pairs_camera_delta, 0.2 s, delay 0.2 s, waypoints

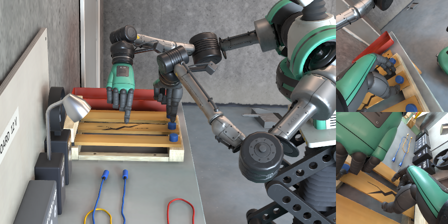R -116 4 1459, -4 92 38, 5 38 -92, 41, tips 15 8 124, 15 85 126, 6 44 74, -10 40 66, -22 39 60. L 13 5 1464, -5 91 40, 5 41 -91, 35, tips 15 -22 124, 24 -72 125, 6 -71 125, -10 -40 66, -22 -39 60. Base. Camera 1464, 5 -92 -39

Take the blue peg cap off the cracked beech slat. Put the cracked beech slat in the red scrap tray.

R: position x=-1 y=+23 z=+10 rotation rx=+0.0 ry=-0.3 rz=+0.2 grip=-1 thumb thumb_x=+0 thumb_y=+1 thumb_z=+1 index index_x=+0 index_y=+0 index_z=+0 middle middle_x=+0 middle_y=+0 middle_z=-1 ring ring_x=+0 ring_y=+0 ring_z=-1 little little_x=+1 little_y=-1 little_z=-1 | L: position x=-1 y=+18 z=+8 grip=-1 thumb thumb_x=+0 thumb_y=-2 thumb_z=+0 index index_x=+0 index_y=+0 index_z=+0 middle middle_x=+0 middle_y=+1 middle_z=+0 ring ring_x=+0 ring_y=+0 ring_z=+0 little little_x=+0 little_y=+0 little_z=+0 | base forward=+0 left=+0 turn_left=+0.0
